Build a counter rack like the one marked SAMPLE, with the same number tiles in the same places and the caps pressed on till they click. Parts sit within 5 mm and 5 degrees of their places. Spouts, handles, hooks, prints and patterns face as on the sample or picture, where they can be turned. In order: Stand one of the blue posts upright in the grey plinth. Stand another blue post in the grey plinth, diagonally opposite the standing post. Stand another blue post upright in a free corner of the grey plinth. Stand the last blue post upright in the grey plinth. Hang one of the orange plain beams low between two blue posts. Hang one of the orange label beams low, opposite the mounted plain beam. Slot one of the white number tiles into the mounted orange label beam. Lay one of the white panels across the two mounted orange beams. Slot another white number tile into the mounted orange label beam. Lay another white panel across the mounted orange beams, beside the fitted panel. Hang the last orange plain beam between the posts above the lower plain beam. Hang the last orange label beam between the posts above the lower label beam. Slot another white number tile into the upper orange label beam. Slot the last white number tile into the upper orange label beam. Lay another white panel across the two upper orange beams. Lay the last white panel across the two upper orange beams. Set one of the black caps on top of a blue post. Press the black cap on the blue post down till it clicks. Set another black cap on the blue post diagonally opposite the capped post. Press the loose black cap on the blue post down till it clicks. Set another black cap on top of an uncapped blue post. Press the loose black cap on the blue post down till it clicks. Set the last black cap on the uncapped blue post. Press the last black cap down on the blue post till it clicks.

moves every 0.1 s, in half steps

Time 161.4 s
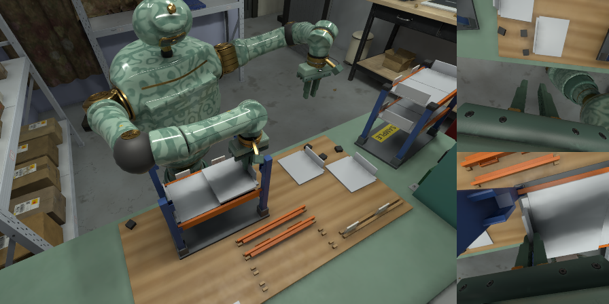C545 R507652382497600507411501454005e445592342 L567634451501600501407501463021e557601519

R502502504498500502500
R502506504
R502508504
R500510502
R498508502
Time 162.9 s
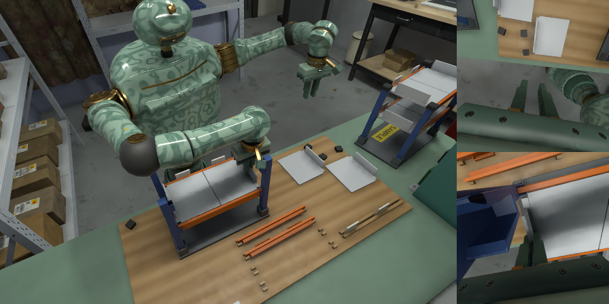C545 R507657383494599510411500454005e447596342 L567634451501600501407501463021e557601519

hold
R500500500
hold
R500492500
R498476500
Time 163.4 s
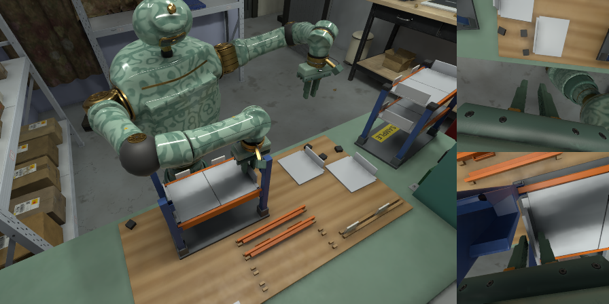C545 R507656383494599510411500454021e447595342 L567634451501600501407501463021e557601519

R491454495498494498500
R478434485498484498500
R462422471496470497500
R444420455493454495500
R431420447493442495500
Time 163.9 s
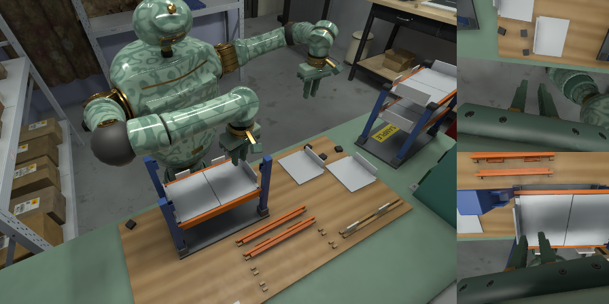C545 R500640377496600505423500436021e438584340 L567634451501600501407501463021e557601519

R428420443493438493500
R426426441493444493500
R419438438495454495500
R410456431498466498500
R403480424500482500500
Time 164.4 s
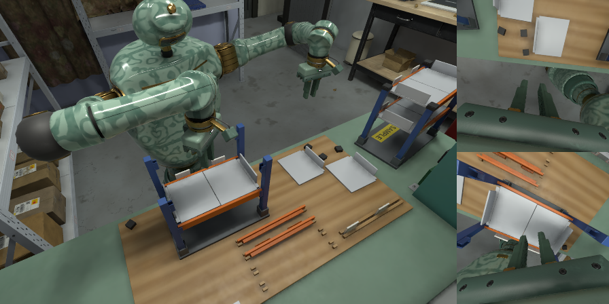C545 R477622358501600499461500408021e412573334 L567634451501600501407501463021e557601519

R397494419
R393498419
R393500419
R392500417
R392500415
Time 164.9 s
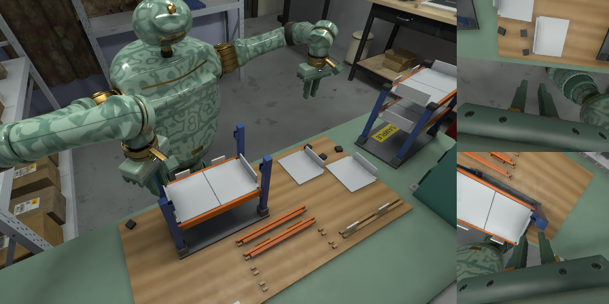C545 R452621339501600500462500408021e380580333 L567634451501600501407501463021e557601519

R394500417
R404512426498500502500
R422534440
R446550461
R475554479
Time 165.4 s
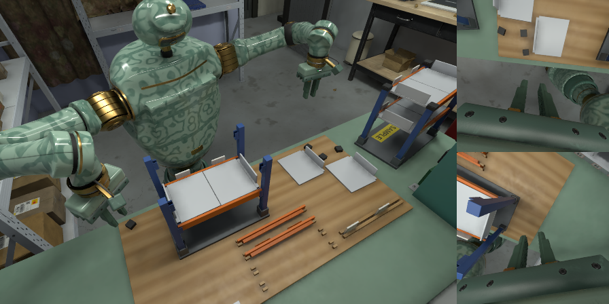C545 R429629321501600500462500408021e360591337 L567634451501600501407501463021e557601519

R491542493
R498520500
hold
hold
hold
B500501493
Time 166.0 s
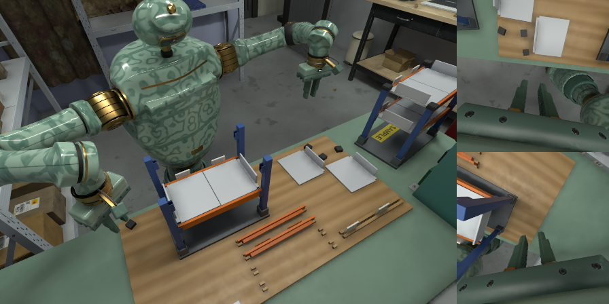C545 R428633321500600499462499408021e359593337 L567634451501600501407501463021e557601519

B500504480
B500506464
B500508451
B500510441
B501512433
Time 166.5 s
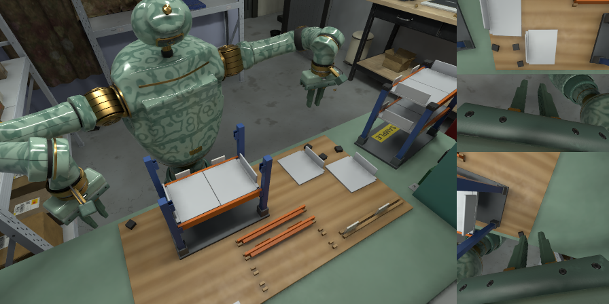C545 R412633324500600499449499414021e346593350 L567634434501600501403501476021e567601503

B501513427
B501513425
B501512427
B501511431
B500510438
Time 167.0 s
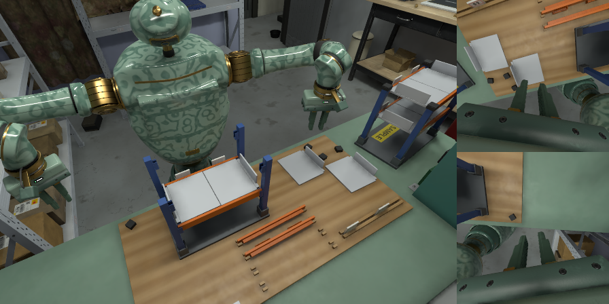C545 R382633338500600499428499431021e325593380 L561634402501600500400501503021e580601469

B500509448
B500507462
B500504476
B500502489
hold
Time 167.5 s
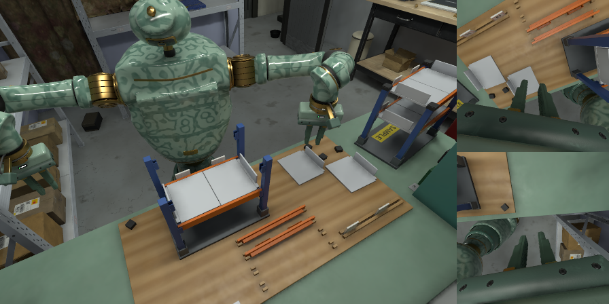C545 R370633347500600499420499440021e319593396 L556634388501600500401501516021e582601452

hold
hold
hold
hold
L498508496502490500500
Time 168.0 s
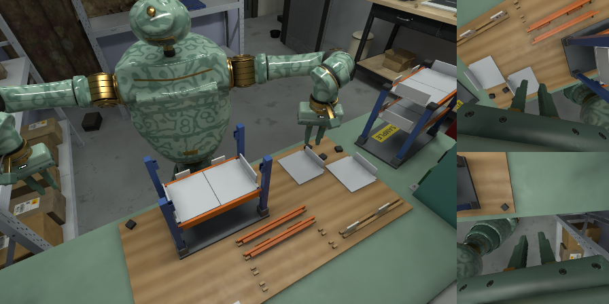C545 R370633347500600499420499440021e319593396 L556634388501600500401501515021e582601452

L495520491502476500500
L490534483504460499500
L485544480506448501500
L483550476506442501500
L483552474504440501500
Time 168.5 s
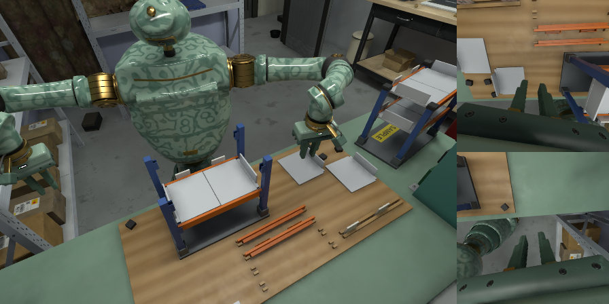C545 R370633347500600499420499440021e319593396 L552645383499600505404501473021e582604446

L483552474504440501500
L483552474504438503518
L483552474504438503500
L483554474504438503500
L483552474505438505500
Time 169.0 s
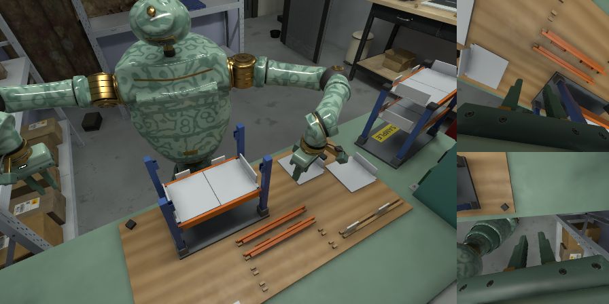C545 R370633347500600499420499440021e319593396 L548658377493600507429500429039e580610439

L482552472503438506500
L482552472501438506500
L480552472501440506500
L480552472501440506500
L482552472501438506500
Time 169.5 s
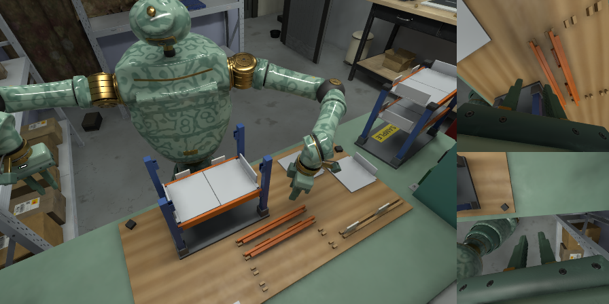C545 R370633347500600499420499440021e319593396 L542674368484599502484499401039e578619435

L484552470499438506500
L484552470499438506500
L484550470499440506500
L484548472497442506500e492528497
L487536479497454504500
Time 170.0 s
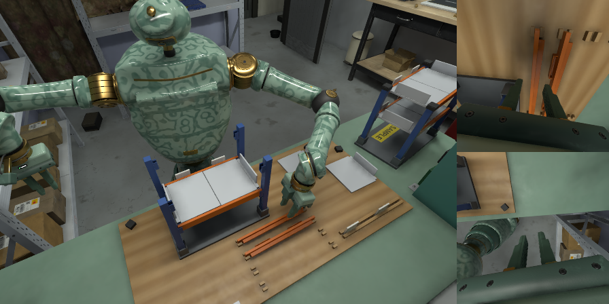C545 R370633347500600499420499440021e319593396 L538688360479597491538499407039e576628433

L490526487498468502500
L495512493498484502500
hold
hold
hold
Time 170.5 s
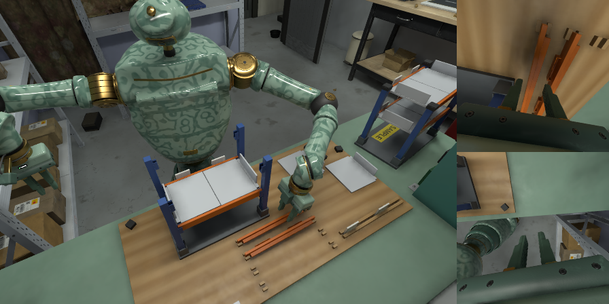C545 R370633347500600499420499440021e319593396 L537690359479597488547499412039e575631433

L500510502500502498500
L500522500
L500538500
L500544502
L500536502
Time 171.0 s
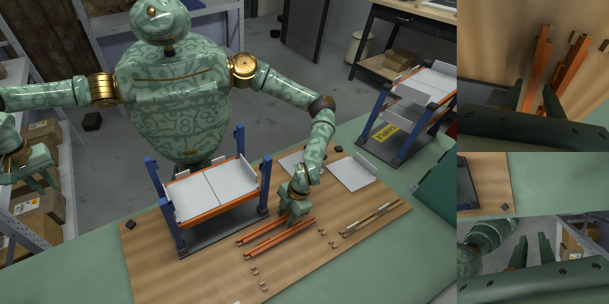C545 R370633347500600499420499440021e319593396 L537698359480597488546499411039e574634433

L500522500
hold
hold
hold
L500500500500500500461
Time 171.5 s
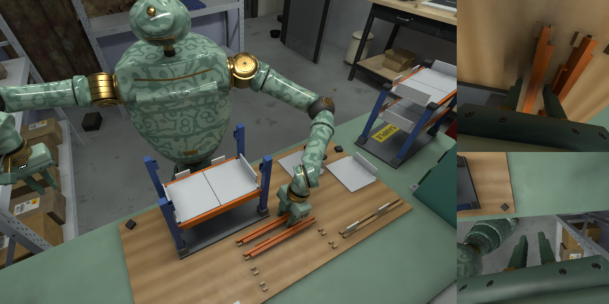C545 R370633347500600499420499440021e319593396 L537700359480597488546498411037e574635433

hold
hold
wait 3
L500492502
L500480500
L500458498
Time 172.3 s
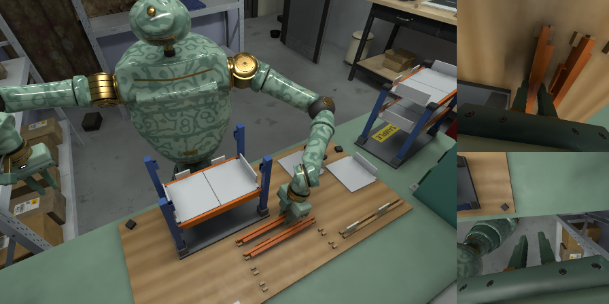C545 R370633347500600499420499440021e319593396 L537699359480597488546498411018e574634433

L502438498
L507410489
L510392481
L511378476
L511376474500502500500
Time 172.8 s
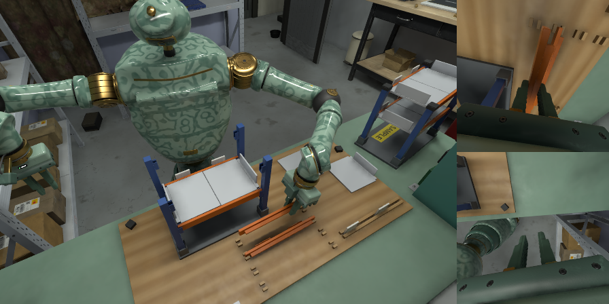C545 R370633347500600499420499440021e319593396 L539675355480597488546498411018e576625430

L505386475500508500500
L493404479500518500500
L478432487500534500500
L463458495500548500500
L456470500500558500500
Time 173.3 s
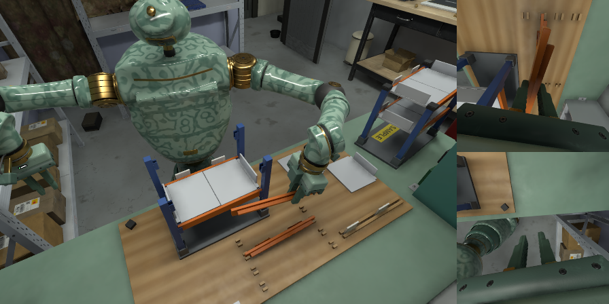C545 R370633347499600499420499440021e319593396 L537654351479597492529499404018e573614421

L456474500500560500500
L456476500500560500500
L454476500500560502500
L454474500500560502500
L456474500500560500500
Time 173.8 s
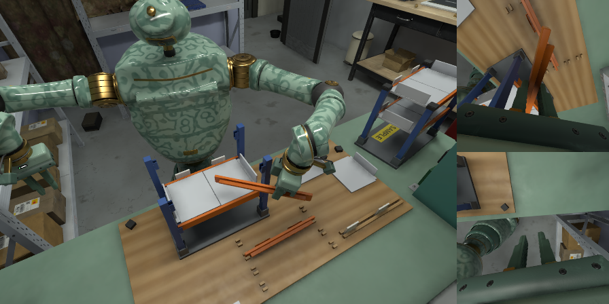C545 R370633347499600499420499440021e319593396 L524646350478597507469499405018e567607411

L456476500500560500500
L456476500500560500500
L458474499500560500500
L458474499500560500500
L457474497500560500500
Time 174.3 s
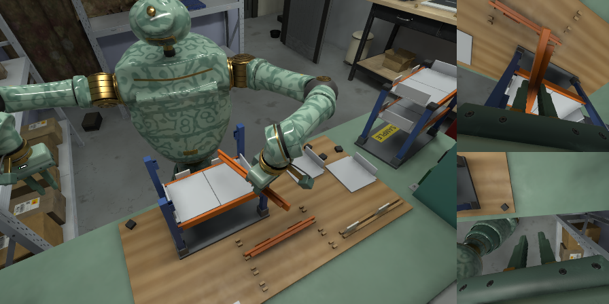C545 R370633347499600499420499440021e319593396 L512640350486597518423501437018e557598402

L457476497500560500500
L457476497500560502500
L458474499500560502500
L457474497500560500500
L457474497500560500500
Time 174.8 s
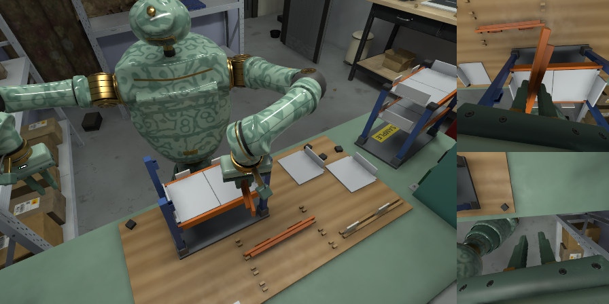C545 R370633347499600499420499440021e319593396 L501634349498597523401501487018e545588395

L457474497500560500500
L459474495498560500500
L459476495498560500500
L459476495500560500500
L457474496500560500500
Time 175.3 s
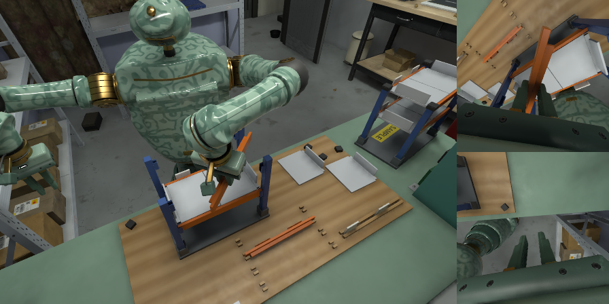C545 R370633347499600499420499440021e319593396 L490628347511597521409502542018e531579391

L457474496500560500500
L459476495500560500500
L459476495500558500500
L463484495500552500500
L469494494500542500500
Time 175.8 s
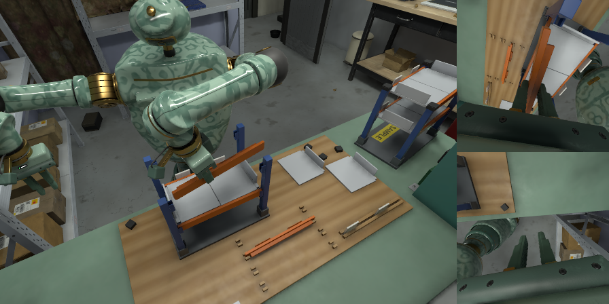C545 R370633347499600499420499440021e319593396 L480622346521597513440502580018e518572391

L479506497500526500500
L490512499500512500500
hold
L500502502
hold
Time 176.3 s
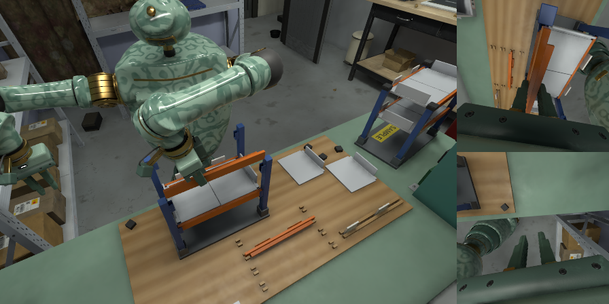C545 R370633347500600499420499440021e319593396 L476624345522597510455501589018e516572390

hold
L502502502
L502506502
L502514502
L502520502
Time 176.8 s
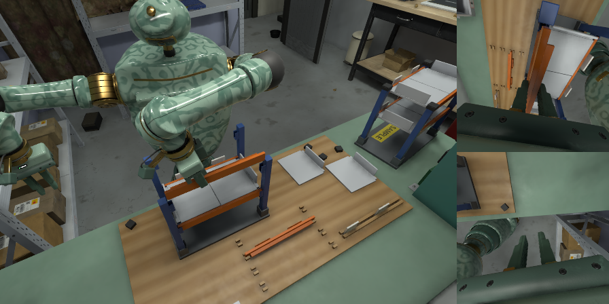C545 R370633347500600499420499440021e319593396 L477625345522597510455502589018e517573390

L500526502
L500528502
L500530500
L500532500e507524491
L500528502e507524491
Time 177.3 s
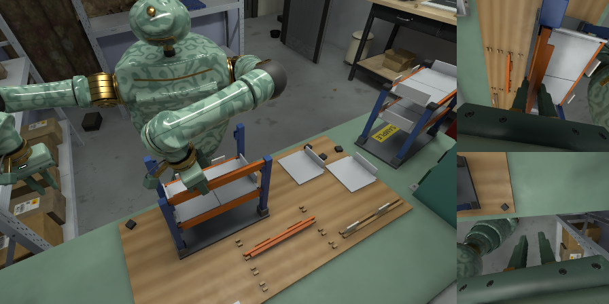C545 R370633347500600499420499440021e319593396 L477634345522597510455501589018e519578388

L500522502
L500510502
hold
hold
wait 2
L500500502500500500517
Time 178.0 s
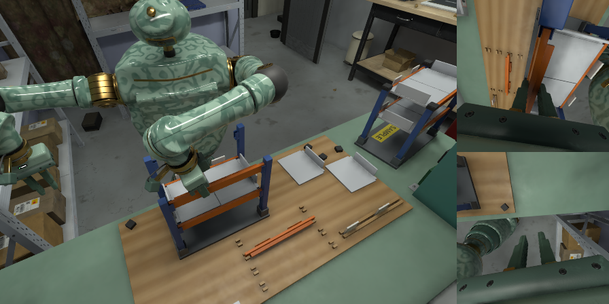C545 R370633347500600499420499440021e319594396 L477636345522597510455501589018e520581387

hold
hold
L500500500
L500498500
L500484502
L504468501
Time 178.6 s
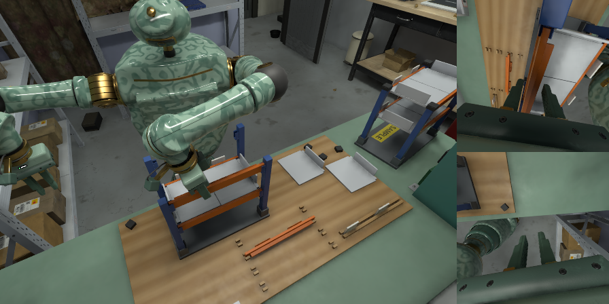C545 R370633347500600499420499440021e319594396 L477635345522597510455501589035e519580388

L524454501
L550446500
L587454499
L615466499
L627476500
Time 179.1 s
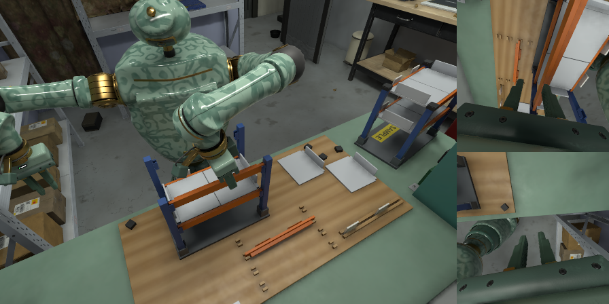C545 R370633347500600499420499440021e319594396 L497623345522597510455501589035e530573394

L621488498498500502504
L596528498495500509500
L572570499492500515500
L554602497490500519500
L542616497487500524500
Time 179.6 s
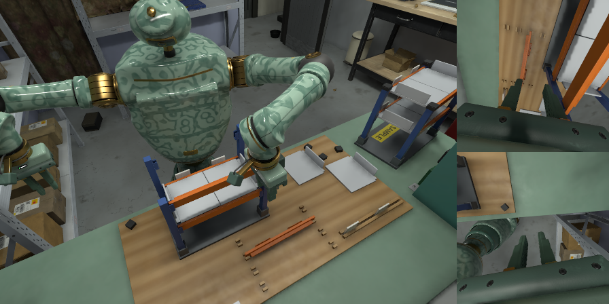C545 R370633347500600499420499440021e319594396 L519639344510599504455501589039e551581402

L536624497487498524500e572600529
L536626497487498526500e563600534
L538624495485498526500e554596539
L538622497485500526500
L536622497485500524500
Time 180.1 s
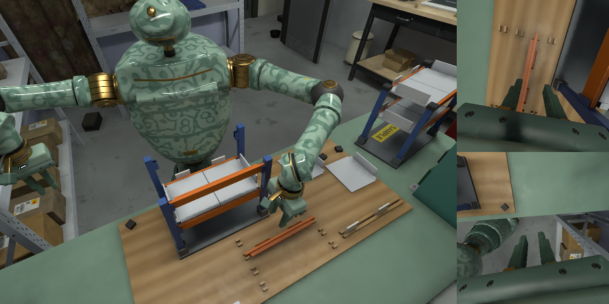C545 R370633347500600499420499440021e319593396 L528672343486599492454501589039e567607411

L534616498487498524500
L528588496488498518500
L520560497492500513500
L510530499
hold
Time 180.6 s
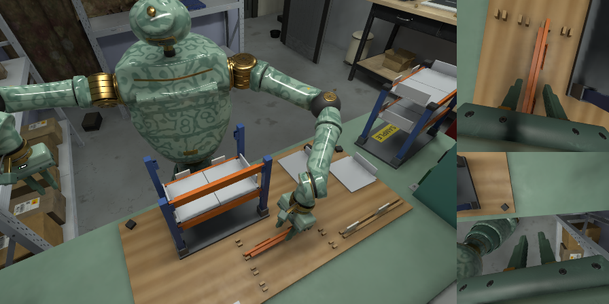C545 R370633347500600499420499440021e319593396 L533690343474595486454501589039e570620418

hold
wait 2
L498510500
L498524500
L498538502500498502500
L500544502
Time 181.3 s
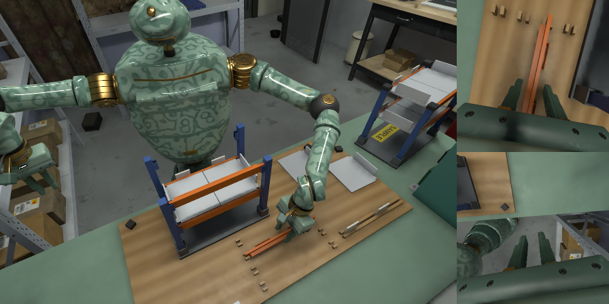C545 R370633347500600499420499440021e319593396 L533695343473595485453501588039e570623417

L500538502
L500524500
hold
hold
L500498500500500498461
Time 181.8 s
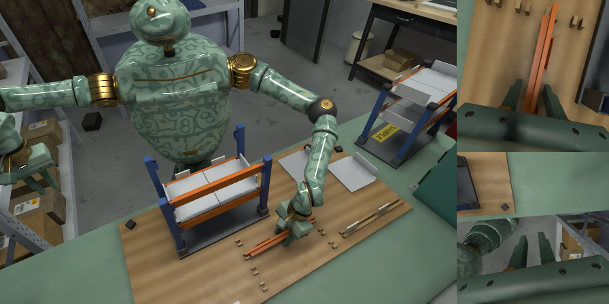C545 R370633347500600499420499440021e319593396 L533700343473595485453500588039e569626417

hold
hold
hold
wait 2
L500492500
L500480500
